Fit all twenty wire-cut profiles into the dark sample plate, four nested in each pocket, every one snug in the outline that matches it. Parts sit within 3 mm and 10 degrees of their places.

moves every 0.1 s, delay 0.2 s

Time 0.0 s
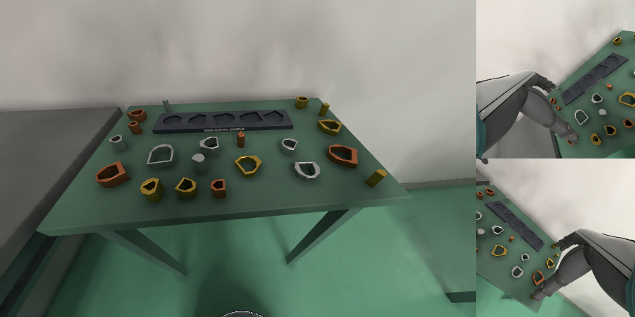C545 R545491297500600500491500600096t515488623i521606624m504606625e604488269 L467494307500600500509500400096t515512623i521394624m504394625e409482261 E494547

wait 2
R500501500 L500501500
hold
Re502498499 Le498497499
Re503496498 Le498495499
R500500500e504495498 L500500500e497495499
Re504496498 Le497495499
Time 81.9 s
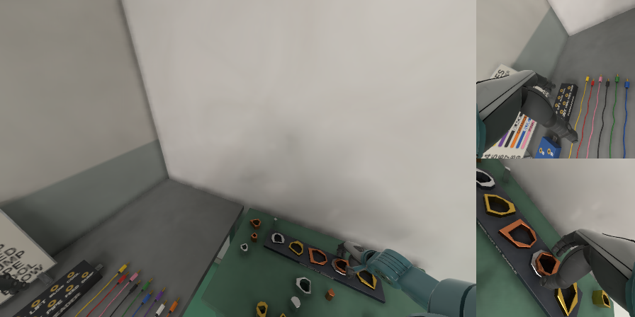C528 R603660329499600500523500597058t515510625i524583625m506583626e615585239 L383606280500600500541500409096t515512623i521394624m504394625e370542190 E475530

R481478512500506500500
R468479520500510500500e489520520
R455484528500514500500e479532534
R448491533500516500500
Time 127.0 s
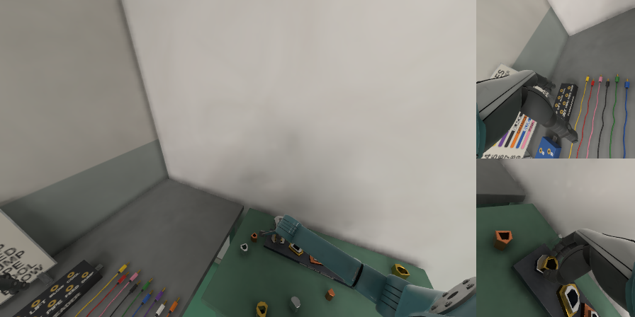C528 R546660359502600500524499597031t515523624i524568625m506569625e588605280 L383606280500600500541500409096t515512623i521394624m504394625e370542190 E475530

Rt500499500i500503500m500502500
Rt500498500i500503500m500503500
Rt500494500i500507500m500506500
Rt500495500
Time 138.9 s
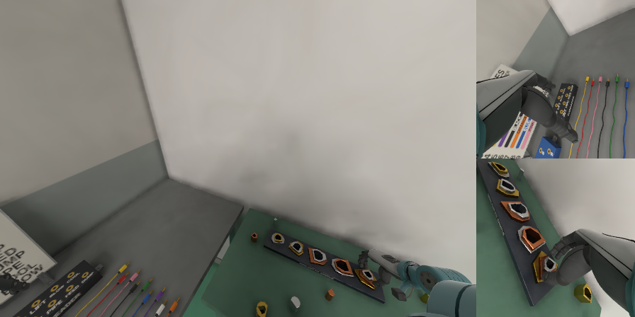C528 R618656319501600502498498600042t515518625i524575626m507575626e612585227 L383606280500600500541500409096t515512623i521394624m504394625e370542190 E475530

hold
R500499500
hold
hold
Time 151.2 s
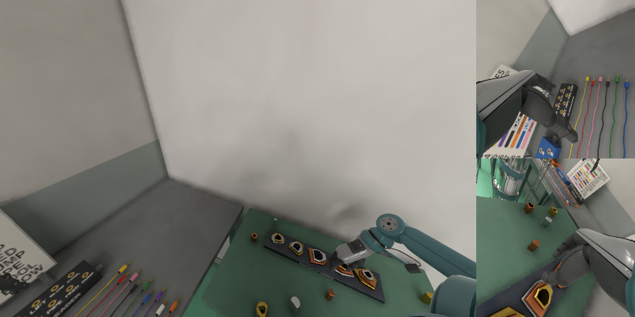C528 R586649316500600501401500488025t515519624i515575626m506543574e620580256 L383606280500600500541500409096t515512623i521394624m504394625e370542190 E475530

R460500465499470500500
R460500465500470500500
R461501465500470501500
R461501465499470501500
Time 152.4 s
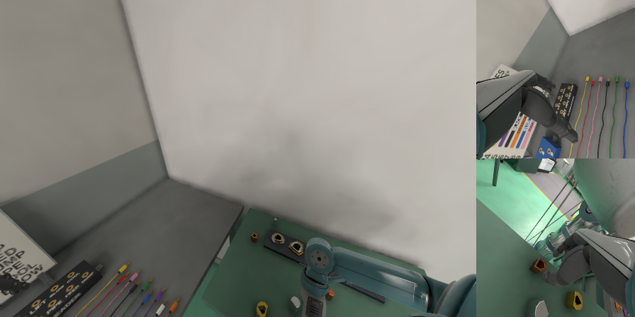C528 R546653282500600500460500408025t515519624i515575626m506543574e610591270 L383606280500600500541500409096t515512623i521394624m504394625e370542190 E475530

hold
hold
R504507499t500506500i500494500
R507514498
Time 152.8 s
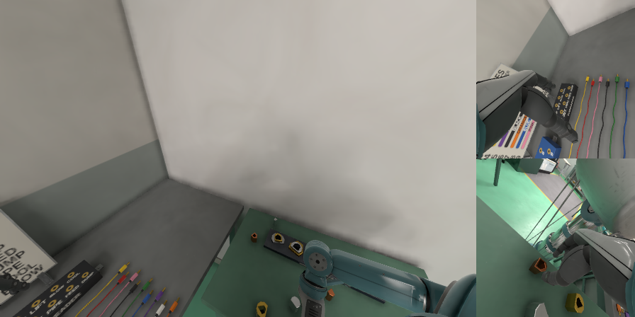C528 R546654282500600500460500408025t515519624i515575626m506543574e610591270 L383606280500600500541500409096t515512623i521394624m504394625e370542190 E475530

R506517498i500494500
R503515499t500504500i500494500
R501509500t500504500i500494500
R500503500t500504500i500494500
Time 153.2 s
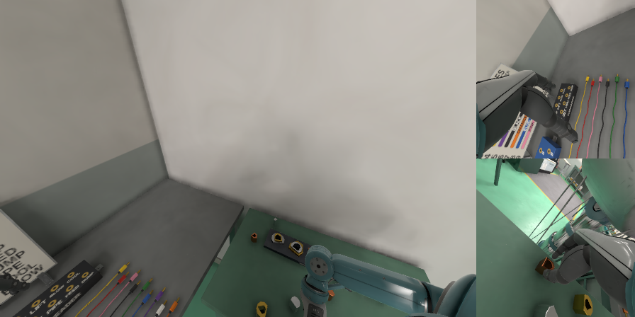C528 R548660281500600500460500408017t515525624i515569626m506543574e610591269 L383606280500600500541500409096t515512623i521394624m504394625e370542190 E475530

Rt500505500i500494500
Rt500502499i500496499
Rt500508498i501491497m500500498
Rt501514496i502486495m500500497
Rt501517496i502485495m500500497
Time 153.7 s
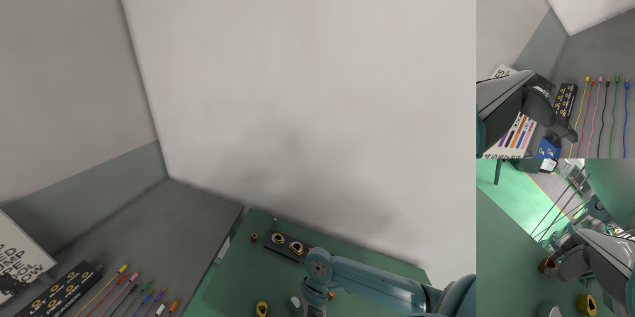C528 R548661281500600500460500408012t515527625i515564626m506543574e610592268 L383606280500600500541500409096t515512623i521394624m504394625e370542190 E475530

Rt501517495i502485495m500500497
Rm500500497
Rm500500497
Rm500500497
R500497500
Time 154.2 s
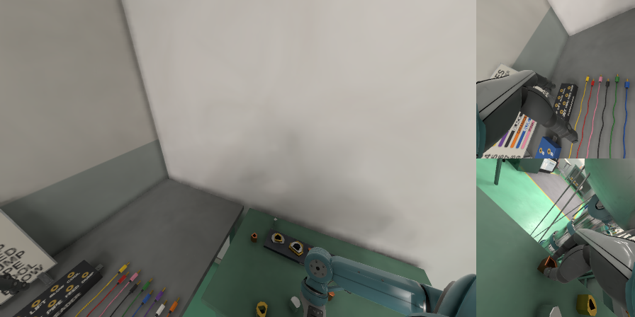C528 R548661281500600500460500408010t515528624i515563625m506544570e610592268 L383606280500600500541500409096t515512623i521394624m504394625e370542190 E475530

R500492500m500500497
R501484504500503500500
R502476510500509500500m500500497
R504474519500517500500e512485500
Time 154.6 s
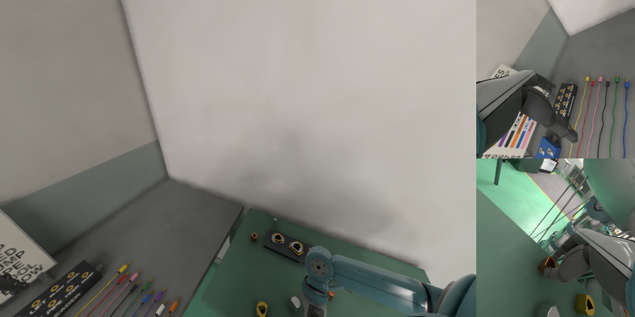C528 R548658282500600500459500409010t515528624i515563625m506544566e611590269 L383606280500600500541500409096t515512623i521394624m504394625e370542190 E475530

R506477529500525500500e511486496
R508484537500532500500m500501498
R509491542500536500500
R509497543500537500500
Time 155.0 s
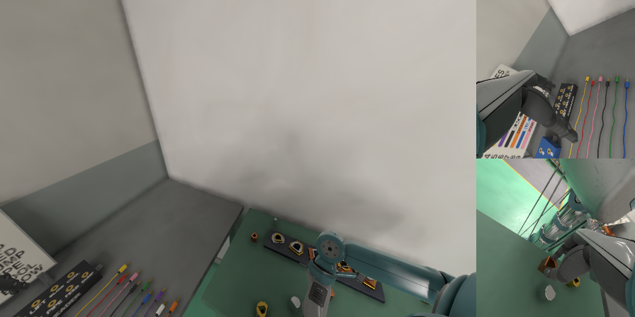C528 R550649291500600500435500424010t515528624i515563625m507544564e615586268 L383606280500600500541500409096t515512623i521394624m504394625e370542190 E475530

R509499544500537500500
R509500543500537500500
R509500544501537500500
R509500543501538500500
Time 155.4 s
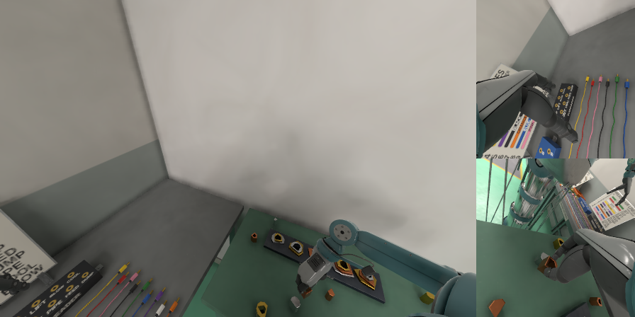C528 R555648311500600499403500474011t515528624i515563625m507545563e616585264 L383606280500600500541500409096t515512623i521394624m504394625e370542190 E475530

R509499543501538500500
R509500543501537499500e491514497
R508500543501537499500
R507500541501535500500
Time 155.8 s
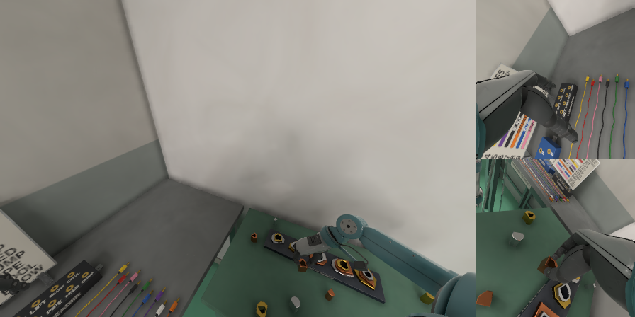C528 R559648327500600499402500522011t515528624i515563625m507545563e614588262 L383606280500600500541500409096t515512623i521394624m504394625e370542190 E475530

R507501536501531500500
R505503528501524500500
R503503520501517499500
R502503513501511499500
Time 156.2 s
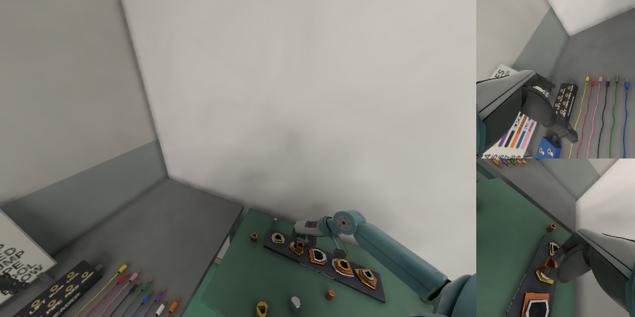C528 R562648343500600499424500565011t515528624i515563625m507545563e609594263 L383606280500600500541500409096t515512623i521394624m504394625e370542190 E475530

R501503507501506499500
hold
R500501501500501500500
hold
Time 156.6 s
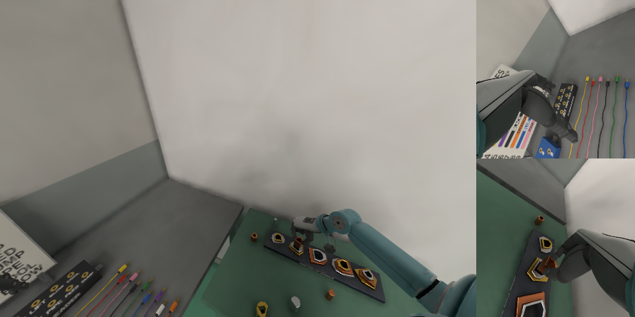C528 R563649348500600500434500575011t515528624i515563625m507545563e606597265 L383606280500600500541500409096t515512623i521394624m504394625e370542190 E475530

hold
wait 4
R500504500
R500507500501500500500
R500507500
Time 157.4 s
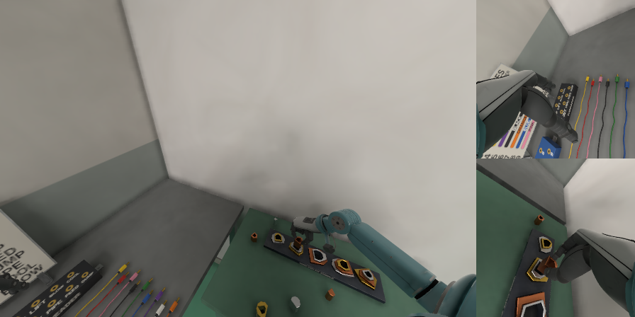C528 R563650348500600500434500575011t515528624i515563625m507545563e606597265 L383606280500600500541500409096t515512623i521394624m504394625e370542190 E475530

R500505500
R500503500500498500500
R499502500
R500501500500501500500
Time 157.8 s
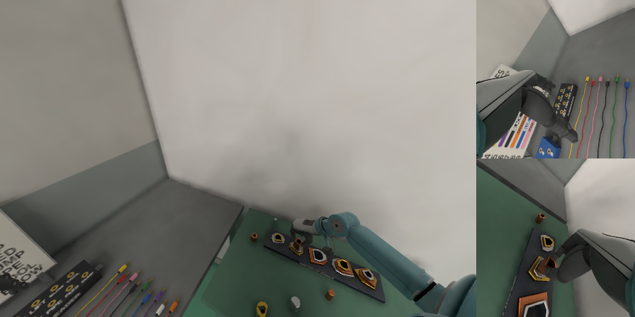C528 R563653348500600501433500575011t515528624i515563625m507545563e605598264 L383606280500600500541500409096t515512623i521394624m504394625e370542190 E475530

R500501499500504500500
R501500499500502500500
R501500500500499500500
R501501501500497500500
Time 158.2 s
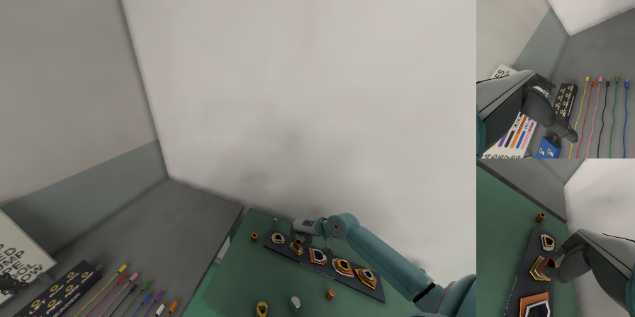C528 R563653348500600501435500576011t515528624i515563625m507545563e605598264 L383606280500600500541500409096t515512623i521394624m504394625e370542190 E475530

R500501501500497500500
R499501500500499500500
R499501500500502500500
hold
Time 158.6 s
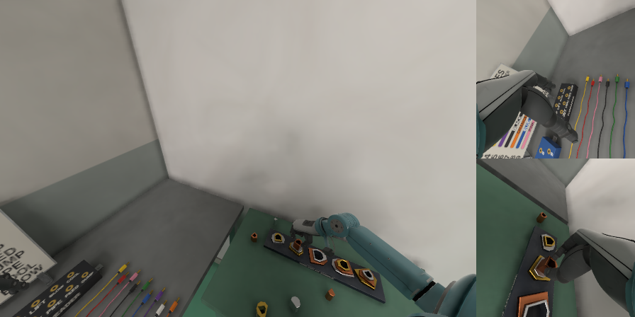C528 R563654348500600501433500574011t515528624i515563625m507545563e605598265 L383606280500600500541500409096t515512623i521394624m504394625e370542190 E475530

hold
hold
hold
R500503499
R500506499
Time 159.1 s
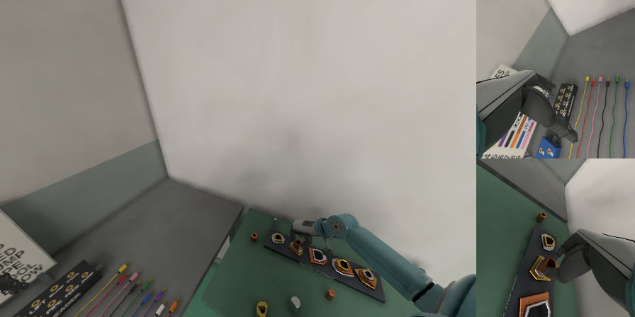C528 R563654348500600501434500575011t515528624i515563625m507545563e605598264 L383606280500600500541500409096t515512623i521394624m504394625e370542190 E475530

R500509500
R500508500
R500506500
R500504500
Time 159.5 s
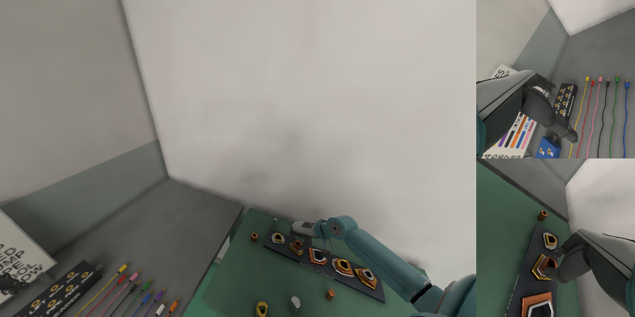C528 R563657348500600501434500575011t515528624i515563625m507545563e604599264 L383606280500600500541500409096t515512623i521394624m504394625e370542190 E475530

hold
hold
Rt501512497i502488497
R500499500t500504499i500496499
Rt500499500i500501500
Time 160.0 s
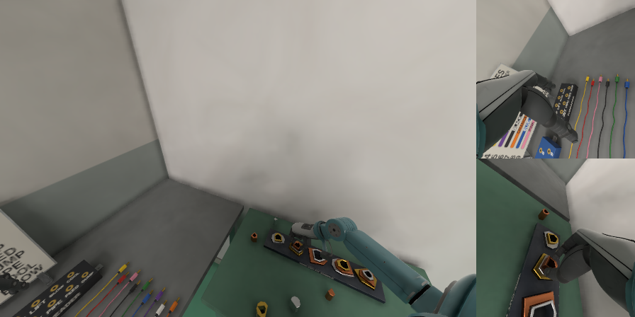C528 R563658348500600501434500575011t515528624i515563625m507545563e603600264 L383606280500600500541500409096t515512623i521394624m504394625e370542190 E475530

Rt500499500
Rt500498500i500501500
Rt500498500i500502500
Rt500494500i500507500m500500502
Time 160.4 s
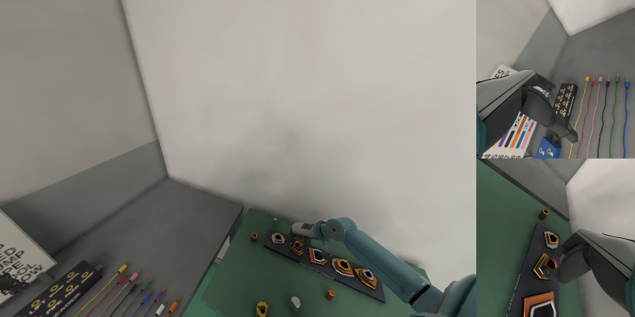C528 R563658348500600501434500575013t515526624i515565626m507545563e604599264 L383606280500600500541500409096t515512623i521394624m504394625e370542190 E475530

Rt500495500i500507500
Rt500497500m500498507
Rm500498508
R500497500t500498500i500503500m500499507
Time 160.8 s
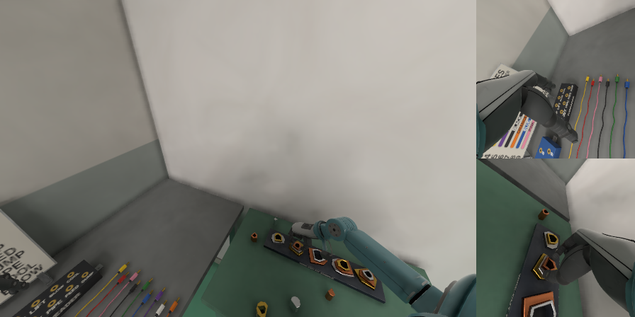C528 R563658348500600501434500575021t515522624i515570626m507545564e604599264 L383606280500600500541500409096t515512623i521394624m504394625e370542190 E475530

R500492500m500501505
R496489501500504500500m500500502
R490488502500511500500m500500502
R481491504500520500500
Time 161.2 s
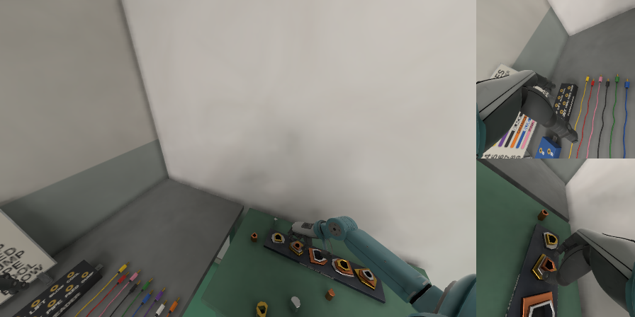C528 R563656348500600501435500576024t515520624i515574626m507543573e604599264 L383606280500600500541500409096t515512623i521394624m504394625e370542190 E475530

R474496506500528500500e461529492
R468499508500534500500
R465499509501538500500
R463499509501540500500
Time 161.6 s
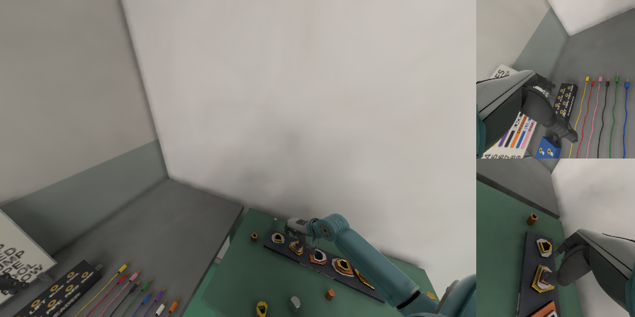C528 R555653350500600500462500593024t515519624i515575626m507543574e589610262 L383606280500600500541500409096t515512623i521394624m504394625e370542190 E475530

R463500509500540500500e435517510
R462500509500540500500e452506523
R463500509500540500500e464499533
R466500509500538500500e468494537
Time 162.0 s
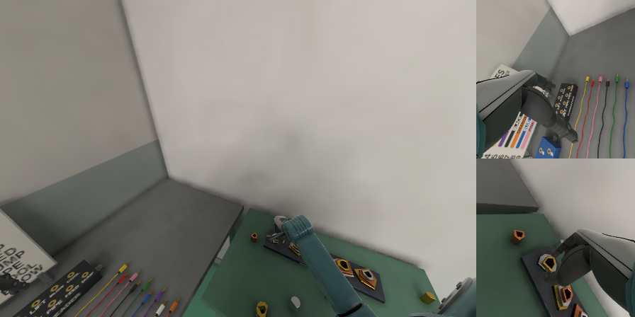C528 R540653354500600500518500598025t515519624i515575626m507543574e564617266 L383606280500600500541500409096t515512623i521394624m504394625e370542190 E475530

R469500508500534500500e470490537
R475501506500528499500e473489530
R483502504500520500500
R489502503500512500500
